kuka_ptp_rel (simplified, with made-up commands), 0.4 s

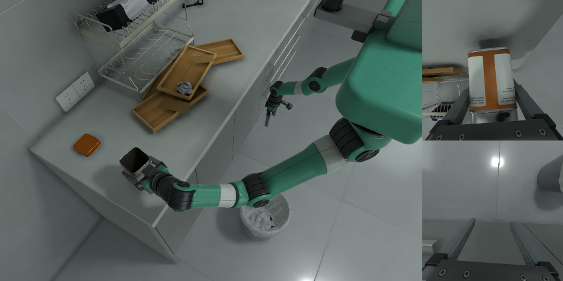R joints 7 31 24 0 -55 -7, 357 -244 435, 0 0 -100, 0 100 0, 80. L joints 48 48 74 -129 77 133, 530 515 900, 90 -13 -41, 14 99 0, 74. Torso joints 85. Base. Camera 77 720 1672, 33 -45 -83, -83 -55 -3

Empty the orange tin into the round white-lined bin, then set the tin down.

R: PTP_REL {A1 0.03, A2 0.06, A3 -0.10, A4 -0.01, A5 0.05, A6 -0.02}
L: PTP_REL {A1 9.54, A2 -11.27, A3 21.35, A4 5.00, A5 10.82, A6 4.67}
L: GRIP(63.5)
